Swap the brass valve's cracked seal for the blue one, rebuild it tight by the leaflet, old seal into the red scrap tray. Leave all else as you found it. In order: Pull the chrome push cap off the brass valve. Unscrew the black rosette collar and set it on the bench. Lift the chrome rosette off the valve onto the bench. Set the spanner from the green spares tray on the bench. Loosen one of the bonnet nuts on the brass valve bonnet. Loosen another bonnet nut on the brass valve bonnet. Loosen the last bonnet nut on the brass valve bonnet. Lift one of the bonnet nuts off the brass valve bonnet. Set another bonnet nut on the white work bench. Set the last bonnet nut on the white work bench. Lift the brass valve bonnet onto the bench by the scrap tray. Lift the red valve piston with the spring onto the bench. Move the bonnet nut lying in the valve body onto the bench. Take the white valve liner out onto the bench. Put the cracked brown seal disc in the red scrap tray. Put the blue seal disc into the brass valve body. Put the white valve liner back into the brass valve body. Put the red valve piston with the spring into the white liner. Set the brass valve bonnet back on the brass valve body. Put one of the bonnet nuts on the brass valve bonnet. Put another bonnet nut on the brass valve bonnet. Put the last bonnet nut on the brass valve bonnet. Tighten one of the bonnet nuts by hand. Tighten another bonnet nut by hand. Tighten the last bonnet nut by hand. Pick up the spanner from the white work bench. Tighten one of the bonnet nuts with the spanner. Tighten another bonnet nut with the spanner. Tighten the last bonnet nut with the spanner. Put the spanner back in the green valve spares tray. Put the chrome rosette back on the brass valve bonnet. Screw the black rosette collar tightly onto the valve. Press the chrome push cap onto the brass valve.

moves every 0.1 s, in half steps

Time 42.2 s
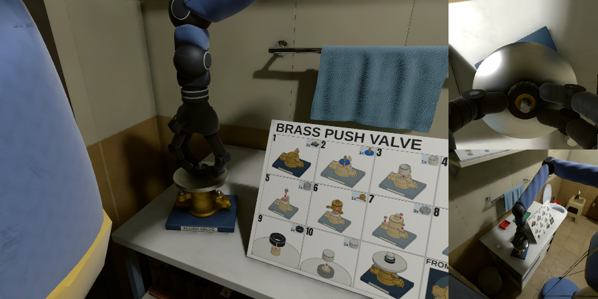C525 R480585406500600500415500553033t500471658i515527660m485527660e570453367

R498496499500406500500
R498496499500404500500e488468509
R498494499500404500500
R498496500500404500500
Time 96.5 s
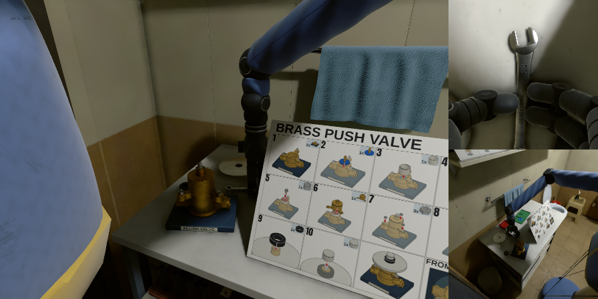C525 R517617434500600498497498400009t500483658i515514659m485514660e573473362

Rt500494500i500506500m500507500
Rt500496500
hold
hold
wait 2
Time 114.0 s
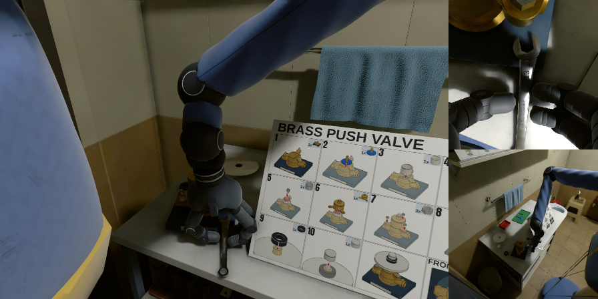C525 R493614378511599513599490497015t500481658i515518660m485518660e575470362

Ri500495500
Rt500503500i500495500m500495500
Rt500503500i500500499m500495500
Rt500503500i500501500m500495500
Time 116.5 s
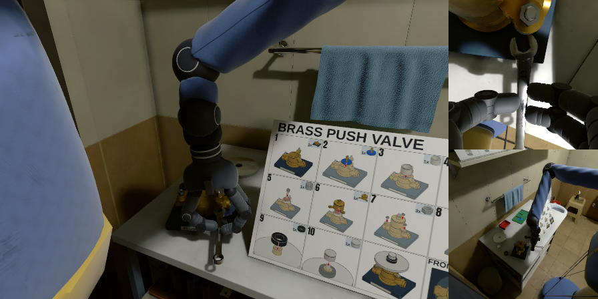C525 R491606377510600500600490497006t500484658i515513660m485513660e574463364

R497474480500502500500i500496498m500496498
R496470483500504500500t500505498e503480497
R493464489500508498500
R489460497498512499500
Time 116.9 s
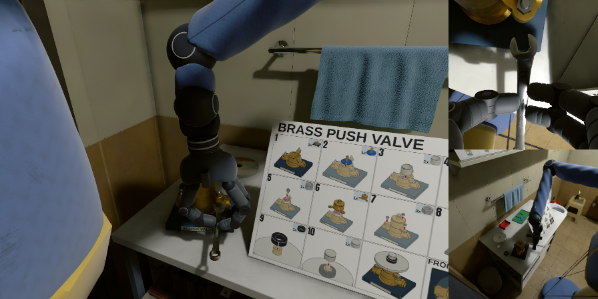C525 R491599374510600500599490493006t500485659i515513660m485513660e574459364

R490460500498512499500
R490460500499512496500
R490460500499514496500
R490462502498514499500
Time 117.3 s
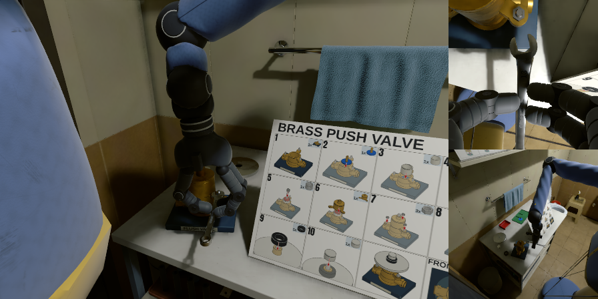C525 R489591374511599498598489483006t500485659i515513660m485513660e573454365

R497472511498514499500
R503482522500514498500
R510490531499514496500
R511496534499514496500
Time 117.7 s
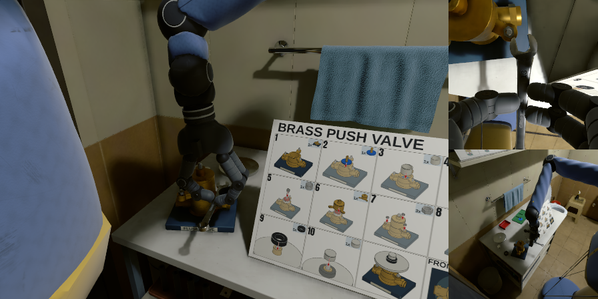C525 R491588379512599495595487473006t500485659i515513660m485513660e572451365

R508502531500514498500
R506506523500512498500e500504500
R501512514500510498500e497506503
R497516505500508498500
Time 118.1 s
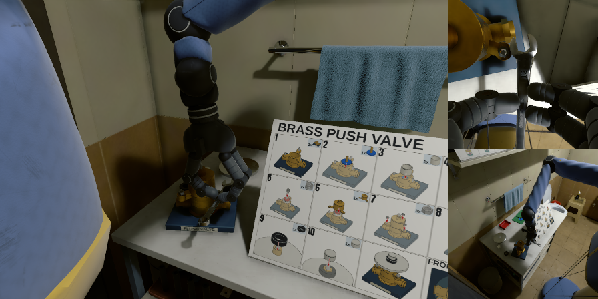C525 R492590384513599493592486464006t500485659i515513660m485513660e571451366

R494510501500506500500
R496502499
hold
hold
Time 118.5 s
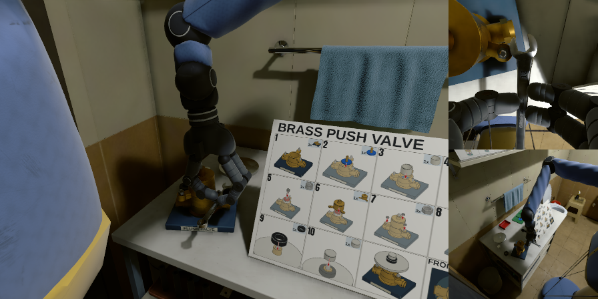C525 R492591384513599493592486463006t500485659i515513660m485513660e571453366

R485500491500502502500
R473502484501506506500
R464506478505510511500
R463508476505510511500
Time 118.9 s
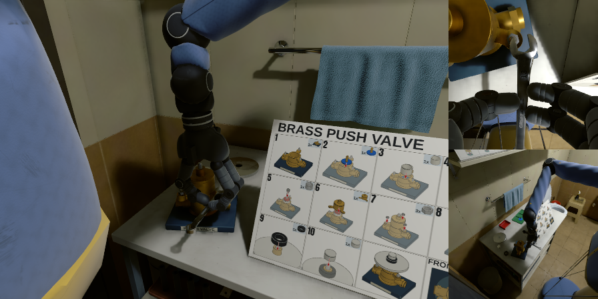C525 R486593381507600495590492458006t500485659i515513660m485513660e573456365

R475510483502506508500
R488514495
R498512499
R500508498
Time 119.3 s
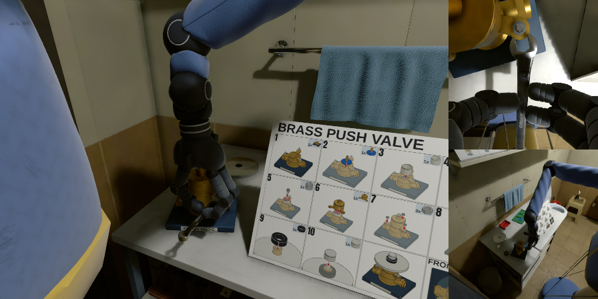C525 R484596379504600495590494456006t500485659i515513660m485513660e573460364

R498504499
R498502499
R498500499
hold
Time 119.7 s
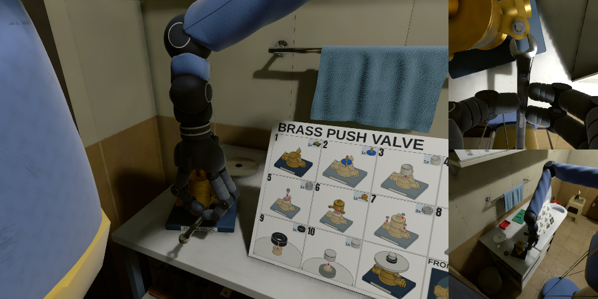C525 R484597379504600495590494456006t500485659i515513660m485513660e573460364

R498498500
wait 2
R498498499
hold
R501498498500494500500
R504498499500490500500
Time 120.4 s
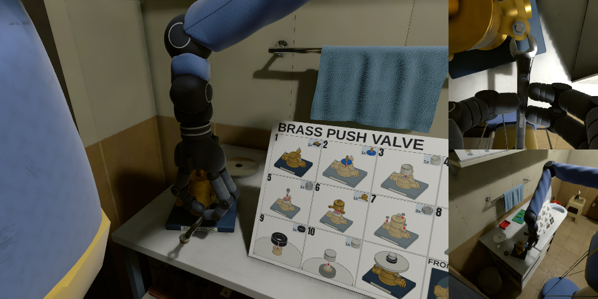C525 R484597379504600495590494458006t500484659i515513660m485513660e574460364

R502498500500492500500
hold
R498498500
hold
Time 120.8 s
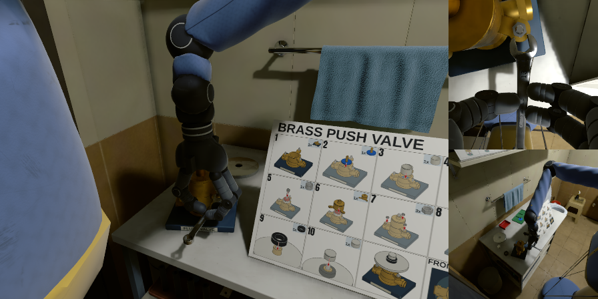C525 R485597380504600496592494461006t500484659i515513660m485513660e574460364

R497498503
R497498503
R499498502
R499498502
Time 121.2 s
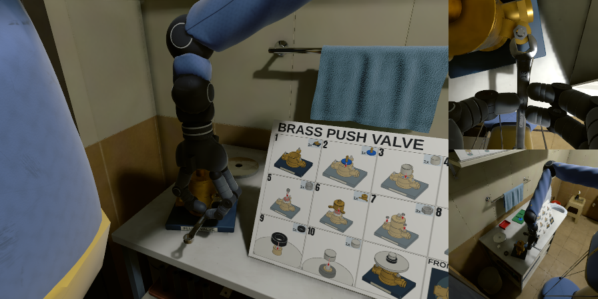C525 R485597380504600496592494461006t500484659i515513660m485513660e574460364

hold
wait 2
R499496502t500507495i500494497m500493497
R499496506t500510494i500492497m500491496
R498498509i500492496
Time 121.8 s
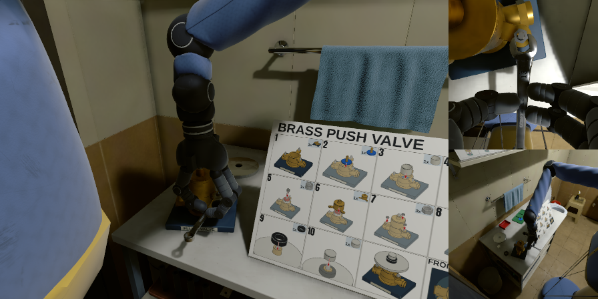C525 R485597381504600495592494461006t500485659i515513660m485513660e574460364

R498498509m500491495
R498498507
R499496506500498500500
R504496501500490500500
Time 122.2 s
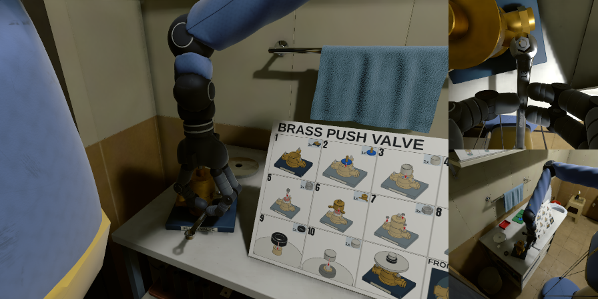C525 R486597383504600496592494461006t500485659i515513660m485513661e574460364

R509498496500478500500
R517498496500464500500e509486494
R524498496500454500500e509478494
R524498498500450500500
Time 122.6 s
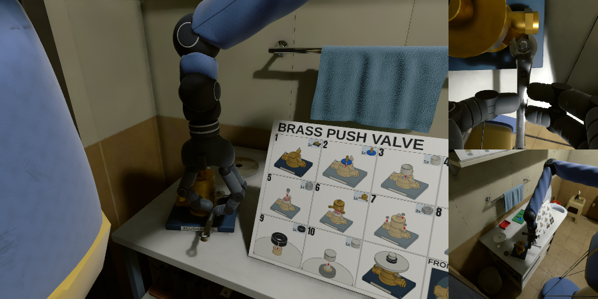C525 R490597382506600497599494485006t500485659i515513660m485513661e575456363

R525496500498450500500
R519496502498460500500
R513498503500472500500
R502498501500490500500
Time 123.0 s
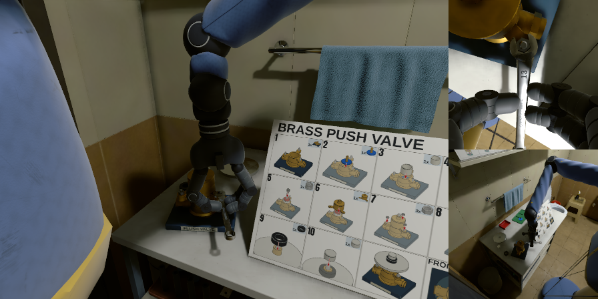C525 R494597383506600498599494515006t500485659i515513660m485513661e577453361

R496496499500502500500
hold
R498498499
R497498497500502500500
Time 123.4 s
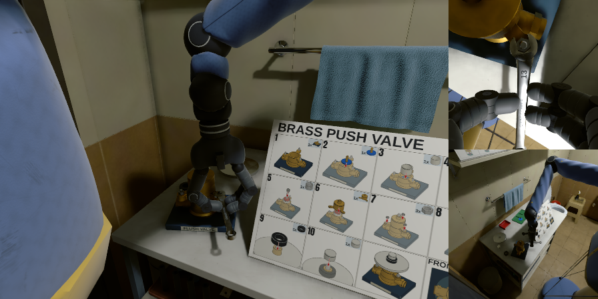C525 R494597383506600498599494515006t500485659i515513660m485513661e577453361

R499498494
R502496489
R503496487
R503496489
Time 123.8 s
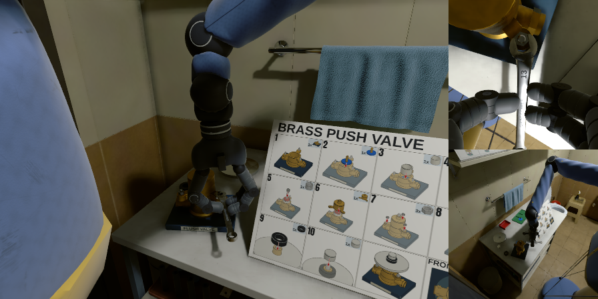C525 R495597381506600498599495514006t500485659i515513660m485513661e579453360

R502496489
hold
hold
hold
R501494494t500509495i500493497m500492496
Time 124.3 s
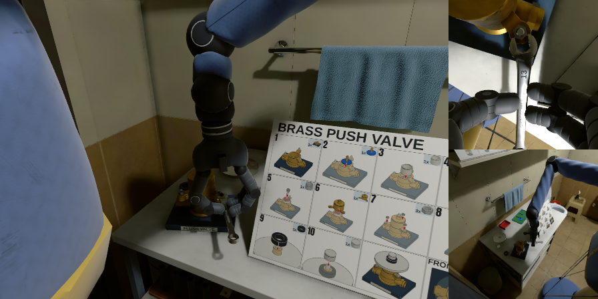C525 R495596380506600498599495514006t500485659i515513660m485513661e579453360

R500492490500504498500t500508495i500494497m500493496
R485494487500522498500t500507495m500494496
R467496490500544500500t500506496i500495497m500494497
R458498496500554500500
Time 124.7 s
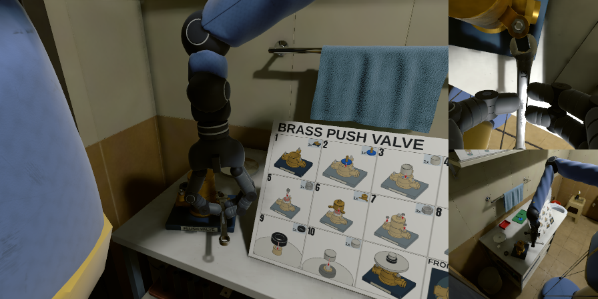C525 R493596378506600497600494497006t500485659i515513660m485513661e578455361

R459498500500554498500m500495497e481520515
R460498504500554498500t500505497i500496498e481516515
R459496508500554500500e481516513
R460498512500554500500
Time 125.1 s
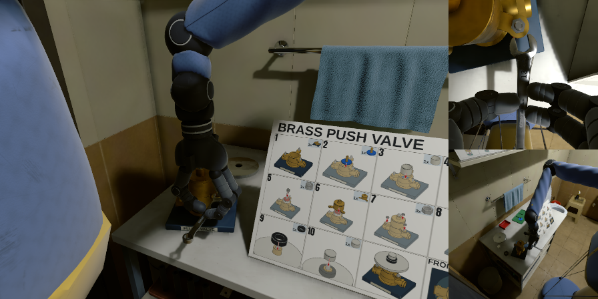C525 R484596379504600495590494457006t500485659i515513661m485513661e573459364

R463498515502554500500
R465498519502554500500
R468498522500550500500
R481498517500532500500
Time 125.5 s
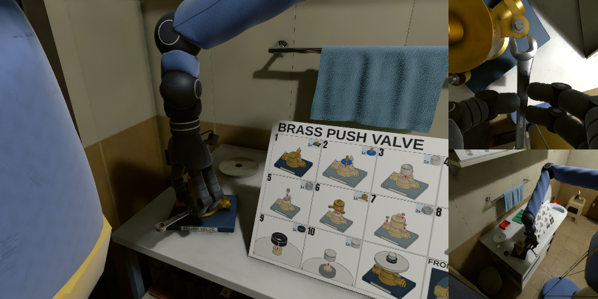C525 R477596383502600494565494425006t500485659i515513661m485513661e570463366

R494498508
R500500502
R500502498
R498502499
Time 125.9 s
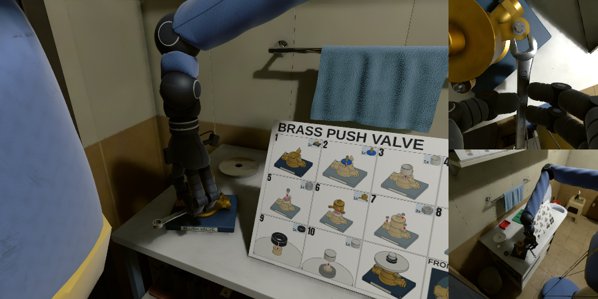C525 R476596384501600494562494421006t500485659i515513661m485513661e570464366

hold
R498500500
hold
hold
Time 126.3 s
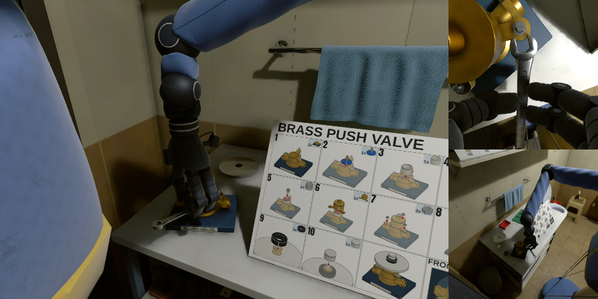C525 R476597384501600494562494422006t500485659i515513660m485513661e570465366

hold
hold
R498498500500502500500
R500498502
R500498502
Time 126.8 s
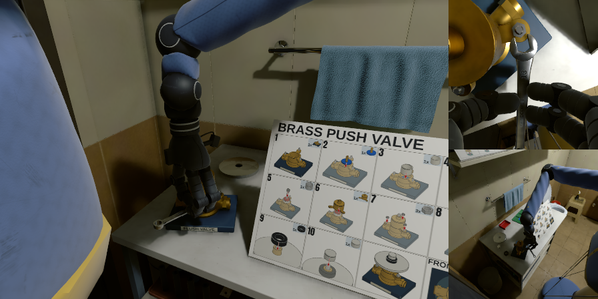C525 R477597385501600494561495421006t500485659i515513660m485513661e570465366

R500498502
R499498502
R500498502
R500498502
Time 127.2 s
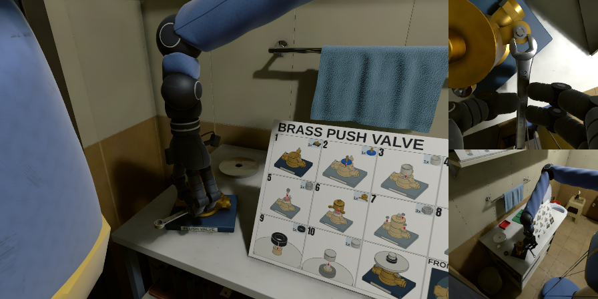C525 R477597385501600494561495421006t500485659i515513660m485513661e570465366

hold
hold
R486498510500526500500
R476498518500548500500
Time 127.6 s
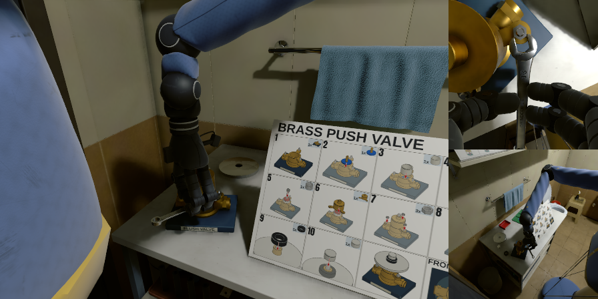C525 R475597387500600494550495414006t500485659i515513660m485513661e570466366

R481498513498534500500
R491496504498512500500
R498496499
R500498500e500494500
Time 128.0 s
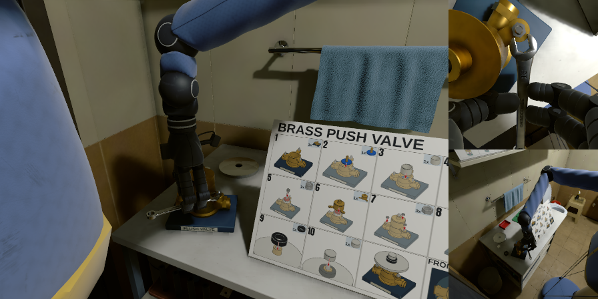C525 R474597388499600493541494409006t500485659i515513660m485513661e569467367

R502498500e500492500
R500498502e501502498
R500500502502500500500
hold
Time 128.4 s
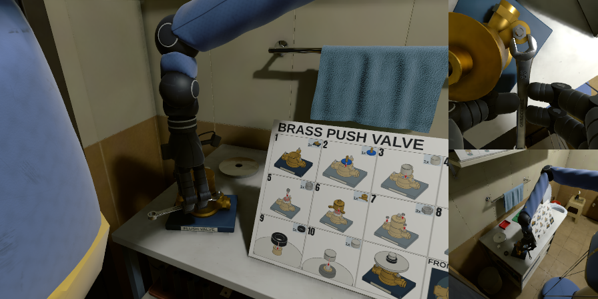C525 R474597389500600494541494409006t500484659i515513660m485513661e569466367

R500498500
hold
hold
hold
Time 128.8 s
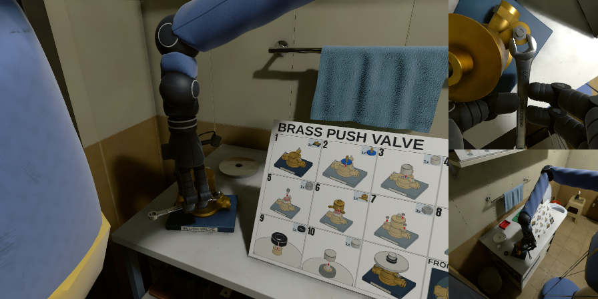C525 R474597389500600494541494409006t500484659i515513660m485513661e569466367

R487498514500528500500
R478498526500550500500
R482498521500536500500
Rt500499500i500492495m500491495
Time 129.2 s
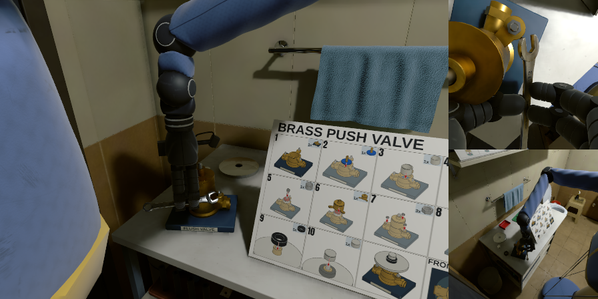C525 R472597391499600494519495402002t500491655i515516662m485516662e568469367

R499500511498504500500
R502498510t500495504
R503498512
R505500511t500497503i500493496m500493496
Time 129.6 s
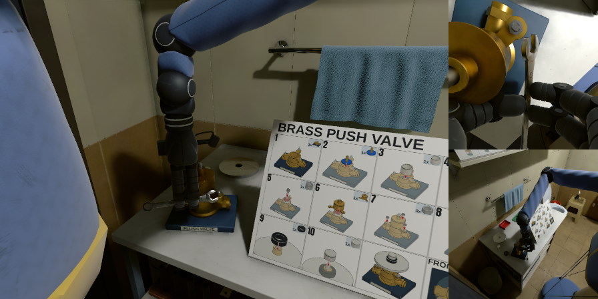C525 R472597391499600495520495402001t500492654i515515662m485515662e568469367

hold
R505500511
hold
hold
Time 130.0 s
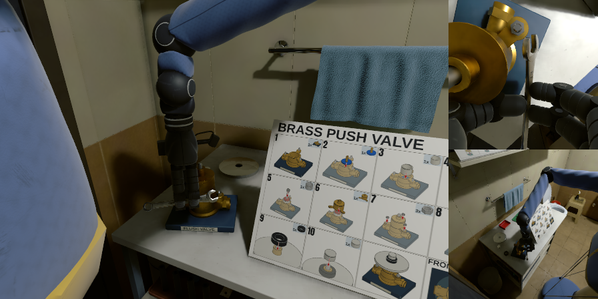C525 R472597392499600495520495402001t500492654i515516662m485516662e568469367

R500500502496500501500
R497500495496494501500
R491500490496492501500
R485498481496486501500
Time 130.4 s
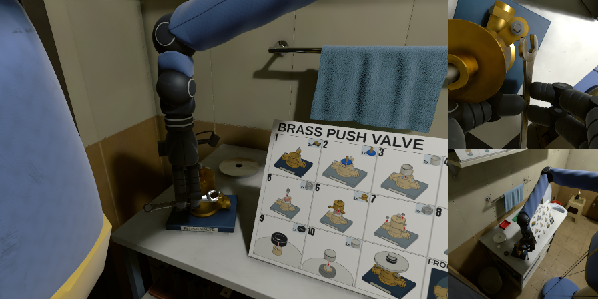C525 R472596390499600495526495403002t500490655i515515662m485514662e568469367

R485496473498474500500
R488492470498464500500e490482509
R495486470498460499500t500502499i500496497m500496497e494478508
R501484471498456499500e501478504
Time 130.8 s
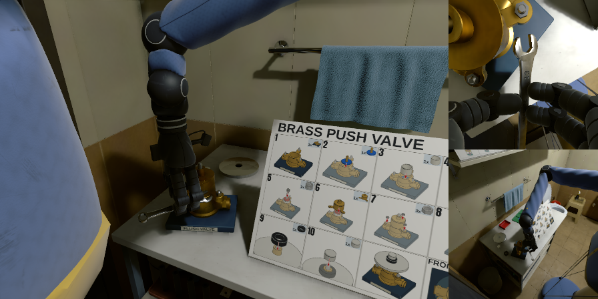C525 R470595384501600494551494414004t500487657i515514661m485514661e565466369

R506484468498450500500
R511480470500446500500
R522472472500434500500
R529468476498426500500t500503498i500496498m500496498
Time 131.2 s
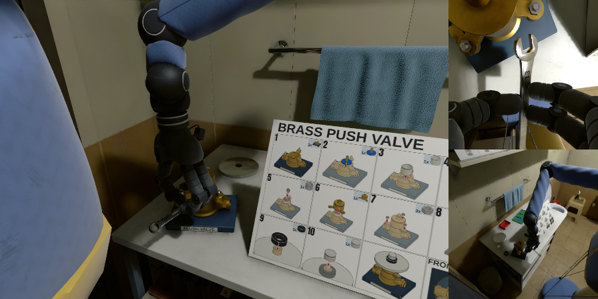C525 R474590378503600495584494446004t500487656i515514661m485514661e567460369

R527472485498438500500
R518482489500458500500
R507490496500480500500
hold
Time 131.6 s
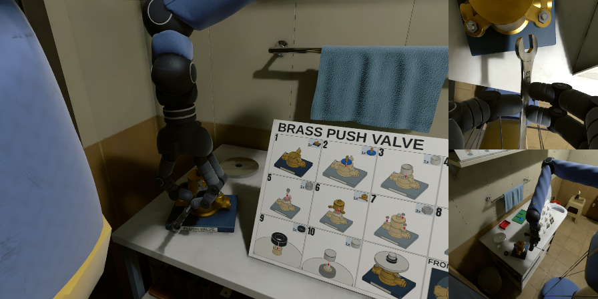C525 R478587376504600496595495470003t500488655i515514661m485514661e570454367

hold
hold
R500486502500504498500e500486500
R504472509500510498500i500497498m500497498
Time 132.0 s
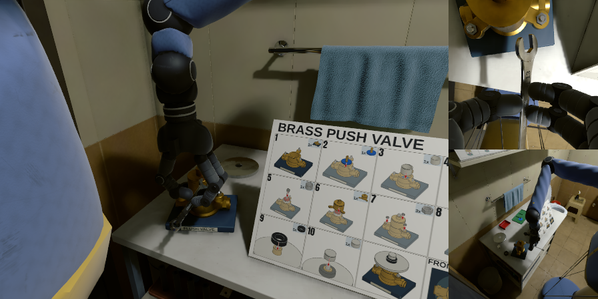C525 R478586377505600495595494468003t500488655i515514661m485514661e569453368

R511454520500518498500
R519442528500522498500i500497499
R523444536500526498500
R527454543500528498500
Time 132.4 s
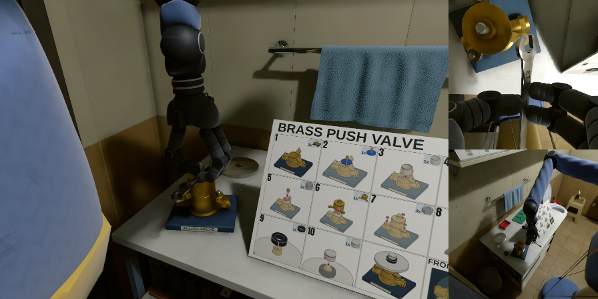C525 R483575384505600495587493452003t500488655i515514662m485514661e573445365

R533472552500526498500
R538488561500526498500m500497499e519490485
R540496564499528496500t500501500e514494490
R543496566501528496500e507490494
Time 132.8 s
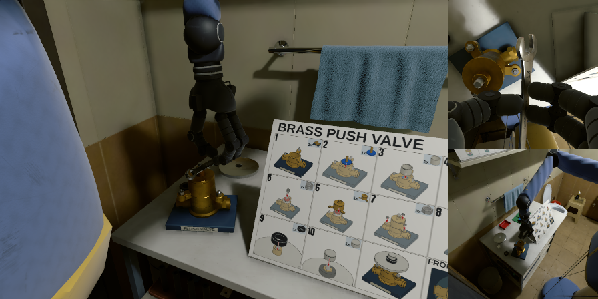C525 R492572397505600492575491435003t500488655i515514662m485514662e576442362

R540496564501526498500e500470498
R540498564500526498500e496470501
R540498564500526498500e498488500
R542496564501526498500e498500500
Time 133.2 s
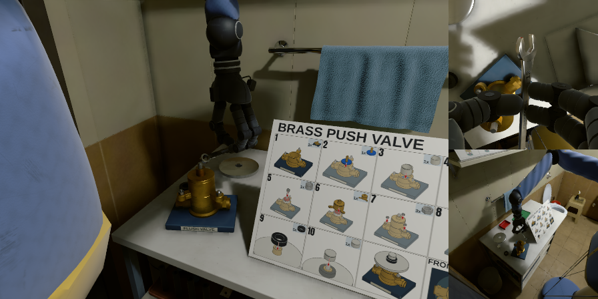C525 R502572412504599491561490421003t500488655i515514662m485514662e575437362

R542496562501528498500
R542498562500528498500
R537508557500526498500
R530518548499526496500
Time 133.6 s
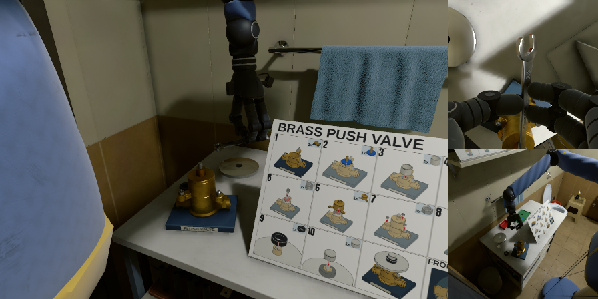C525 R511574425503599489543488410003t500488655i515514662m485514662e575439363

R524534537501526496500
R517550529501526498500
R514564517500526498500
R511570512500528498500
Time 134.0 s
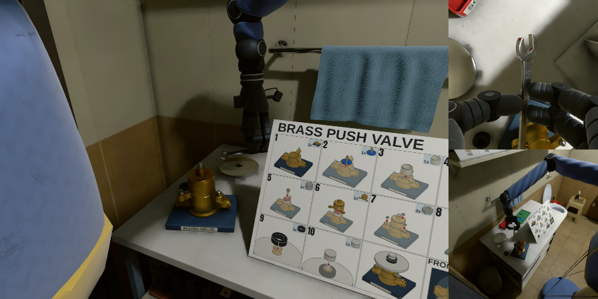C525 R516586431502599487523487404003t500488655i515514662m485514662e573448365

R509574510501528498500
R507574511501526498500e485558508
R506568509500524498500
R504560509500522498500
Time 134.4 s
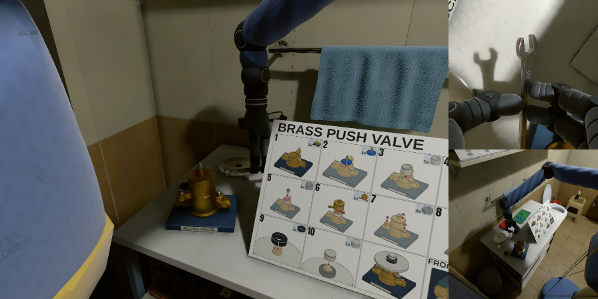C525 R518602433500599485504485401003t500488655i515514662m485514662e570461367

R503550505502516500500
R502540501502510500500
R502532501502506500500
R498528499e490536502
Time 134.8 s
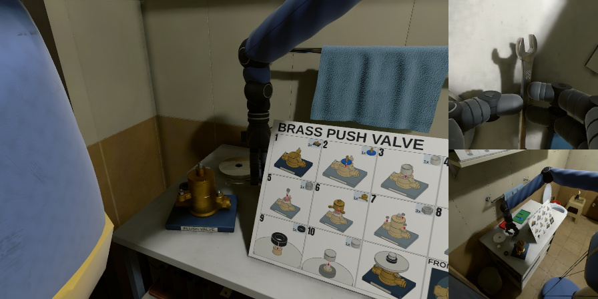C525 R519612434499599486497486401003t500488655i515514662m485514662e568469367

R496518499e494532499
R496512499
R498510499
R498506499
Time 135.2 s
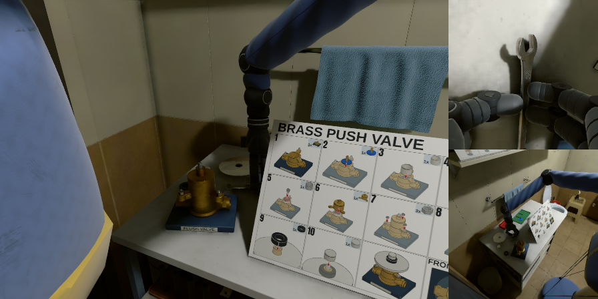C525 R518615434499599486497486401003t500488655i515514662m485514662e568473366

R498506499
R498506500i500498499m500498499
Rt500501500i500499500m500499500
Rt500499500i500501500m500501500
